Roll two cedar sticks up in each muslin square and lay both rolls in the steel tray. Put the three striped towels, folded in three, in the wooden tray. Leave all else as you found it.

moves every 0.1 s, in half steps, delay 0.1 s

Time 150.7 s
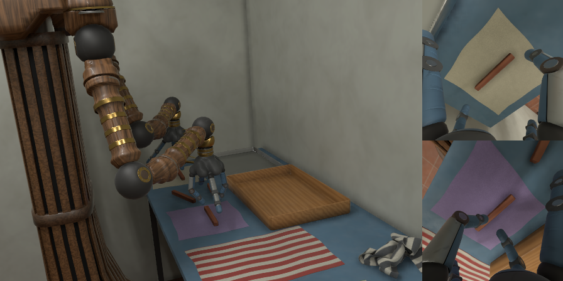C515 R483663633500600500597500524034t500473679i646500657m500527679r354500658e432606544 L444662764500600500524500403184t500602678i644500659m500399679r354500658e419601663

L500500502
L503484497
L511456488
L519438482e528478488
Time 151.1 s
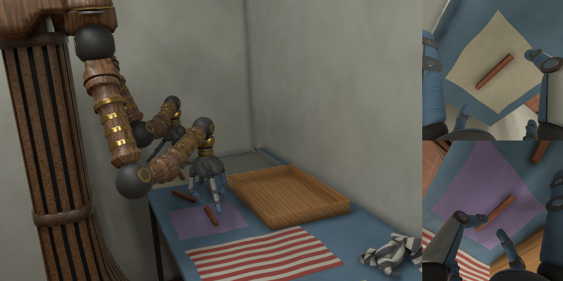C515 R483663633500600500597500524034t500473679i646500657m500527679r354500658e432606544 L445658763500600500524500403184t500602678i644500659m500399679r354500658e420600663

L521434481e554458480
L521434482e572440475
L521434482e579428474
L515450487e561440480
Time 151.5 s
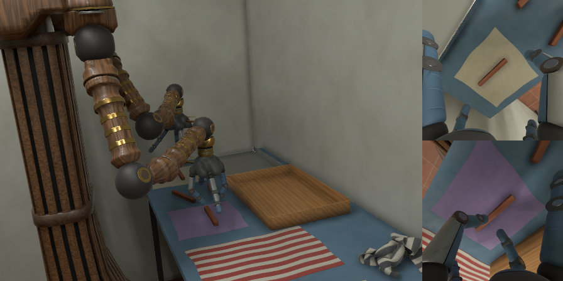C515 R483663633500600500597500524034t500473679i646500657m500527679r354500658e432605544 L450643758500600500524500403184t500602678i644500659m500399679r354500658e434588657

L505478495
hold
hold
hold
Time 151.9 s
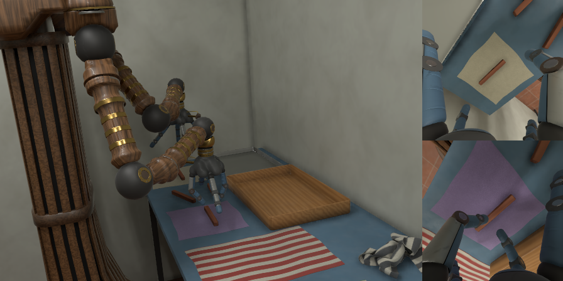C515 R483663633500600500597500524034t500473679i646500657m500527679r354500658e432605544 L451640757500600500524500403184t500602678i644500659m500399679r354500658e437584656

hold
L500498502
L500496502
L500494502
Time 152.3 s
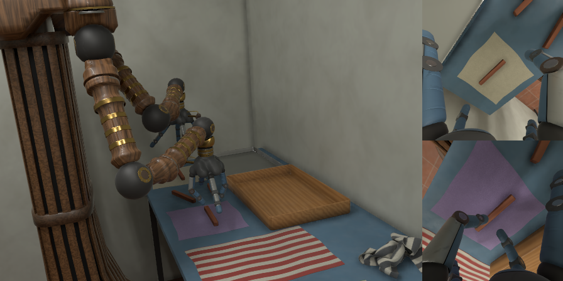C515 R483663633500600500597500524034t500473679i646500657m500527679r354500658e432605544 L452640757500600500524500403184t500602678i644500659m500399679r354500658e437584656

L501494502502500499500e494504500
L505492505e490510500
L507488504504500499500e491508502
L507486504505500497500e490508500
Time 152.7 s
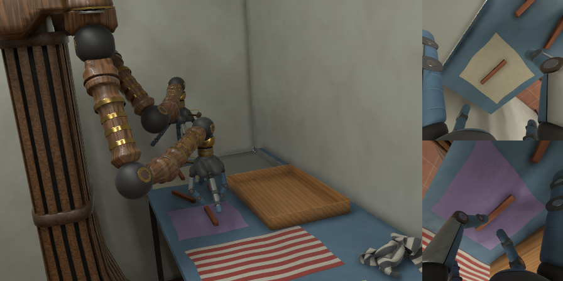C515 R483663633500600500597500524034t500473679i646500657m500527679r354500658e432605544 L453638758500600502524502403184t500602678i644500659m500399679r354500658e435585656

L509486504505500497500e487510501
L512484503505502497500e485510501
R498498501 L512480503505502497500e485512501
L514478501507502498500e483514502
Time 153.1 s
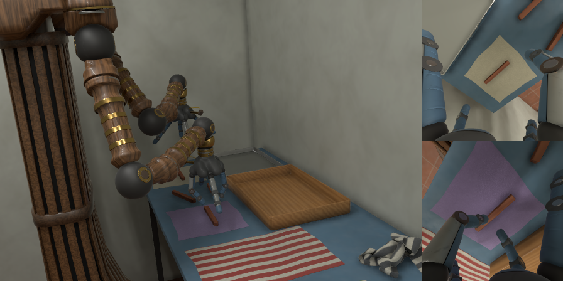C515 R483663633500600500597500524034t500473679i646500657m500527679r354500658e432605544 L456634759503600507524506403184t500602678i644500659m500399679r354500658e432588656

L516478502507502498500e481514501
L516474500507502496500e481516503
L519472499508502494500e479516503
L522472495508502494500e476518504
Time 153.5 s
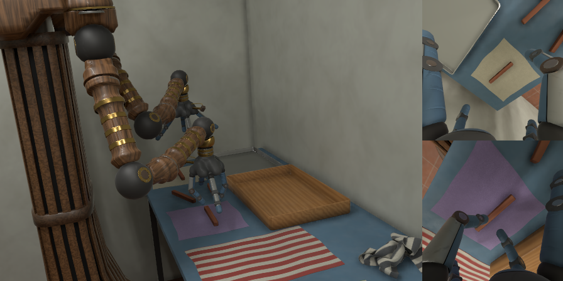C515 R483663633500600500597500524034t500473679i646500657m500527679r354500658e432606544 L461628759505599513522511403184t500602678i644500659m500399679r354500658e427591656

L522470493508504494500e476518504
L523468489508504494500e474518506
L526466486508504494500e473520508
L527466484508506494500e473520510
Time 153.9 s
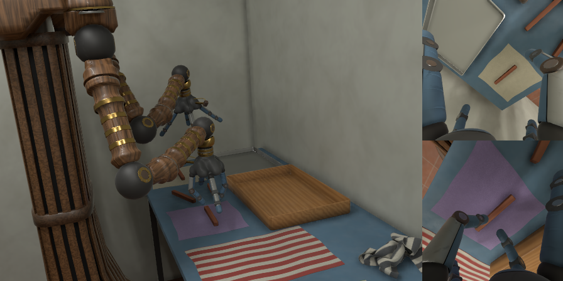C515 R483663633500600500597500524034t500473679i646500657m500527679r354500658e432605544 L467621756510598519520516403184t500602678i644500659m500399679r354500658e421596657

L527466482508506494500e473522510
L526468478510506492500e468520511
L526470478510506494500e470522513
L527472476509508496500e473522518
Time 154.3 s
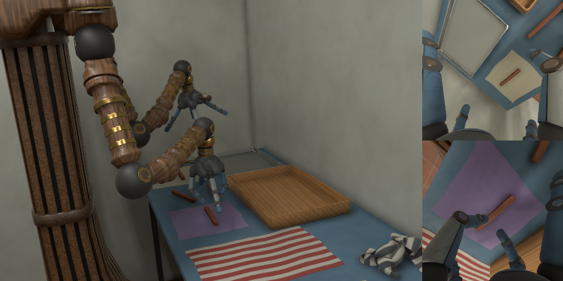C515 R483663633500600500597500524034t500473679i646500657m500527679r354500658e432605544 L474613751515595526517523404184t500602678i644500659m500399679r354500658e414600659

L526478478511508499500e474522520
L524484479514508503500e476522523
L523492483515508506500e477522525
L522498487518508509500e478522530
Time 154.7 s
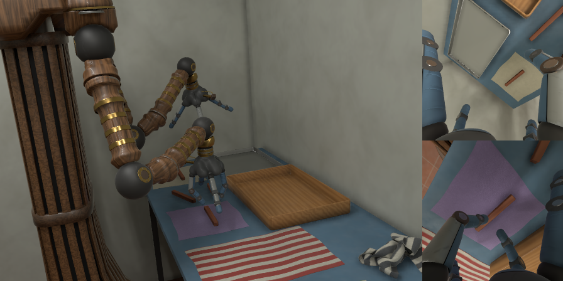C515 R483663633500600500597500524034t500473679i646500657m500527679r354500658e432605544 L481610746514592536509535407184t500602678i644500659m500399679r354500658e408606664

L521502491521510514500e480522532
L520502493525510514500e479522534
L520504493529508515500e479522536
L518504492531508516500e478520538
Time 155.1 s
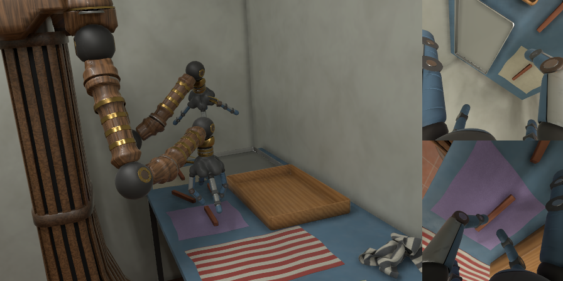C515 R483663633500600500597500524034t500473679i646500657m500527679r354500658e432606544 L485610745506584555498555416184t500602678i644500659m500399679r354500658e403611672

L519504490534510514500e478520540
L517504488534512513500e477520542
L518506484536512513500e477520542
L519510482536512511500e479518544
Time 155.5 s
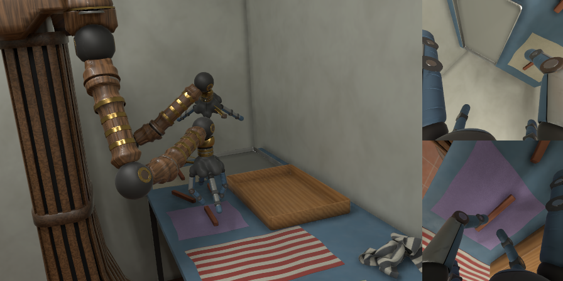C515 R483663633500600500597500524034t500473679i646500657m500527679r354500658e432605544 L490611742503568573486572433184t500602678i644500659m500399679r354500658e398615682

L521520482533512508500e480516549
L520536484530512505500e479516552
L519552490526512502500e478514554
L516570496522510501500e478514556
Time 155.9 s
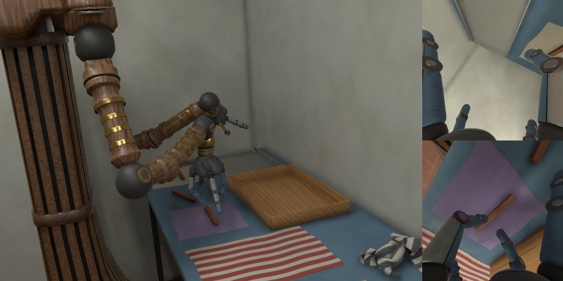C515 R483663633500600500597500524034t500473679i646500657m500527679r354500658e432605544 L495618739507549587477586454184t500602678i644500659m500399679r354500658e393619693

L508584502518510502500e478512556
L498586508516510502500e473510557
L488572516516510500500
L480544524515510498500
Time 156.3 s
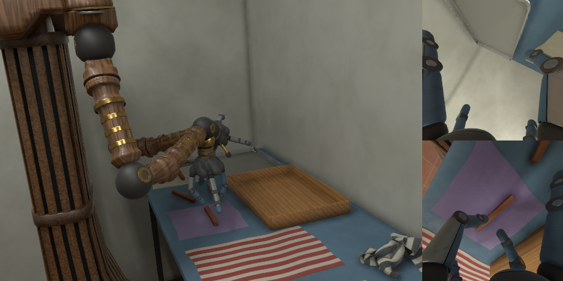C515 R483663633500600500597500524034t500473679i646500657m500527679r354500658e432605544 L495635741513534593474592470184t500602678i644500659m500399679r354500658e387621706

L477510525514508495500
L477482525512506493500e470502536
L476468523510504492500e471502526
L470462521511504490500e465502526
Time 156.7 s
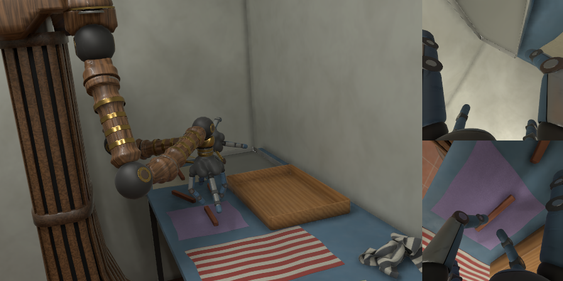C515 R483663633500600500597500524034t500473679i646500657m500527679r354500658e432605544 L491633746519524595477595480184t500602678i644500659m500399679r354500658e380622716

L469464515511504490500e466500522
L468466511510504492500e467498519
L465470510510504494500e463498516
L462472505510502494500e462498513
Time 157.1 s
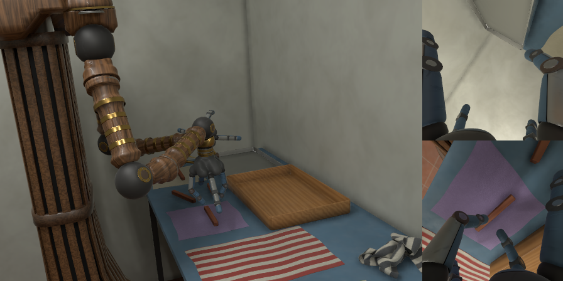C515 R483663633500600500597500524034t500473679i646500657m500527679r354500658e432605544 L484626749525516596482598488184t500602678i644500659m500399679r354500658e371622721

L458474502508502494500e460496511
L455476497506502493500e457496508
L456480495505502497500e458496502
L463490493500502502500e462496495
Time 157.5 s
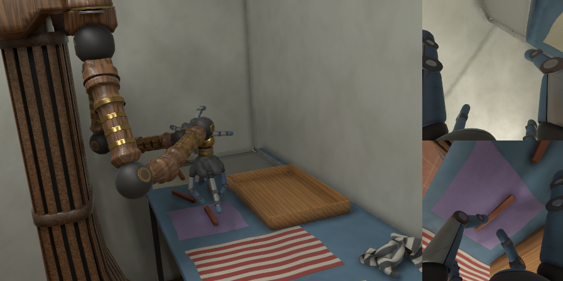C515 R483663633500600500597500524034t500473679i646500657m500527679r354500658e432605544 L475620748527511595485599492184t500602678i644500659m500399679r354500658e361621723

L471506491494502509500e472498487
L486524490487502517500e486500480
L501542488479504528500e502502476
L511554482473506534500e515504473
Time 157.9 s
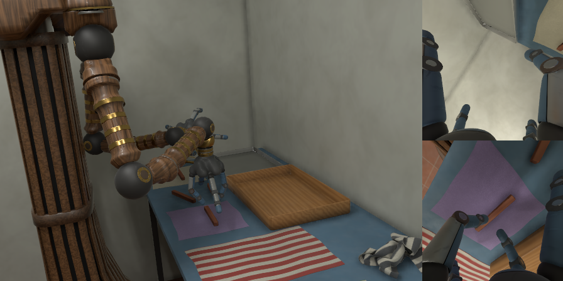C515 R483663633500600500597500524034t500473679i646500657m500527679r354500658e432606544 L472626745528525593472594483184t500602678i644500659m500398679r354500658e357620719

L518558478470510536500e521504472
L523556475470514536500e525504473
L526552471469516535500e529504476
L529546466467520533500e530504479
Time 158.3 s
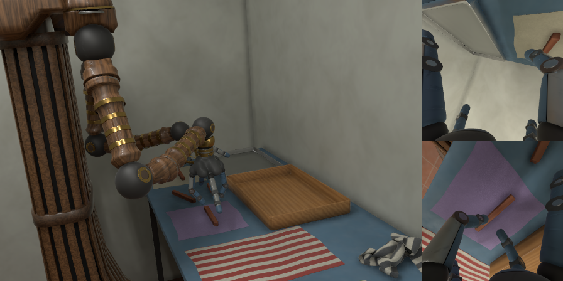C515 R483663633500600500597500524034t500473679i646500657m500527679r354500658e432606544 L477640739525552582445577468184t500602679i644500659m500398679r354500658e362621714

L530540462468524529500e529502482
L530534462469526527500e531502485
L530528460469528523500e530502487
L535520459470530521500e532502489
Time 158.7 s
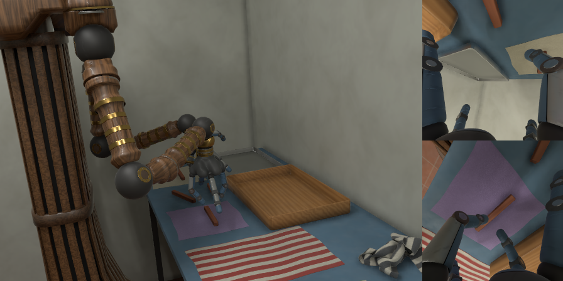C515 R483663633500600500597500524034t500473679i646500657m500527679r354500658e432606544 L485649729525574562423555466184t500602679i644500659m500398679r354500658e369622710

L535516459470532519500e532500494
L534510461471534516500e532500498
L534504461474536512500e529502499
L534496461475536508500e531500501
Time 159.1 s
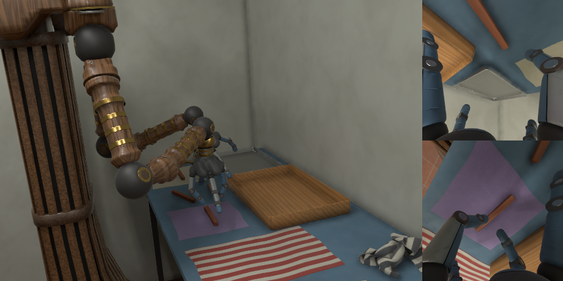C515 R483663633500600500597500524034t500473679i646500657m500527679r354500658e432605544 L494652718528589536409536482184t500602679i644500659m500398679r354500658e376622709

L534492463476538506500e530500503
L533488465476538504500e532498506
L531484466479538503500
L530478468480540499500
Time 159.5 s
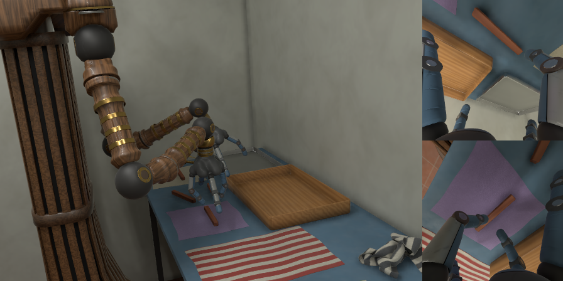C515 R483663633500600500597500524034t500473679i646500657m500527679r354500658e432605544 L501650710531594514405532501184t500602679i644500659m500398679r354500658e383622710

L528474472480540497500
L525470475483540496500
L522468477483540494500
L519466480483540492500e523498522
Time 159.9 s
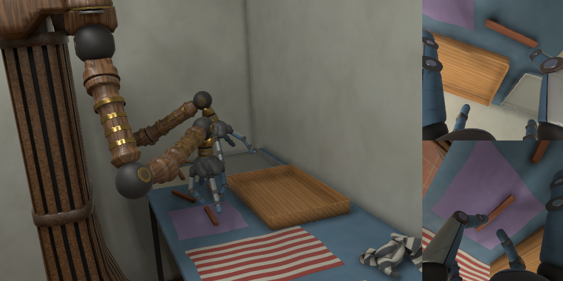C515 R483663633500600500597500524034t500473679i646500657m500527679r354500658e432605544 L508644702535593491411536527184t500602679i644500659m500398679r354500658e388621713

L517464482484538490500e522498526
L516456483483544485500e521496530
L514452485485546484500e521494532
L507456489487540485500e520494528
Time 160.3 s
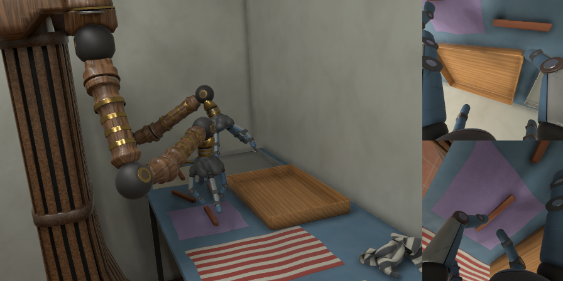C515 R483663633500600500597500524034t500473679i646500657m500527679r354500658e432605544 L512635698537588471426547548184t500602679i644500659m500398679r354500658e392620719

L504458491487536485500e516496527
L502458492487534485500e516496529
L500458494490534483500e515494531
L497458495492534484500e514494534
